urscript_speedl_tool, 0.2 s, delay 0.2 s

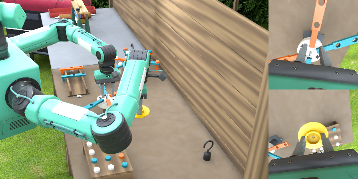R 22 779 1244, 1 100 1, 10 1 -99, 42. L -118 881 1525, 0 100 -1, -96 0 -28, 34. Base. Camera 1038, 0 49 87, 100 -1 0

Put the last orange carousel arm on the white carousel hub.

speedl(in_tool([-0.001, -0.003, -0.001, 0.00, 0.00, 0.00]), a=5) # right
rq_move(180) # right
speedl(in_tool([-0.265, 0.046, -0.002, 0.01, 0.00, -0.71]), a=5) # left
rq_move(177) # left
set_base([0.000, 0.000, 0.00])
